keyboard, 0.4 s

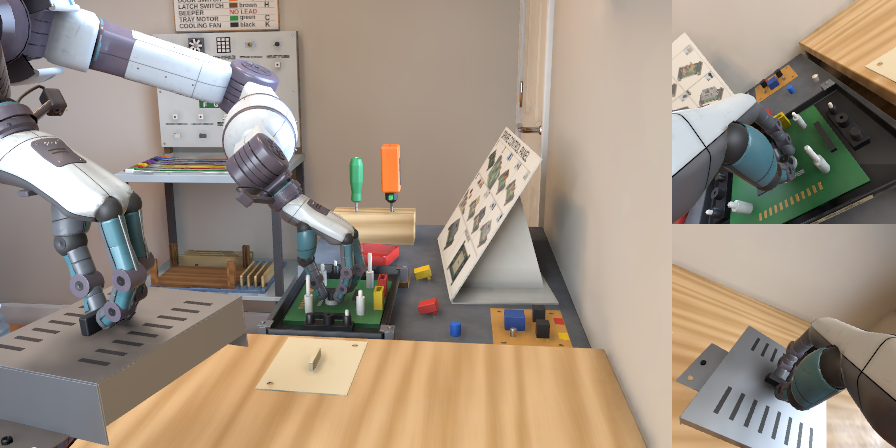R -223 245 671, 6 100 -2, 87 -7 -49, 4, tips 21 48 153, 33 72 154, 9 73 154. L -18 439 1245, 5 100 -1, -99 5 16, 10, tips 21 -42 154, 34 -72 155, 9 -72 154. Base. Camera 448, -1 25 97, 100 2 0

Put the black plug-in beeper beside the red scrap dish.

R> x4 L> r3 x10 thumb 1 -7 -3 index -1 5 -2 middle 0 4 -2
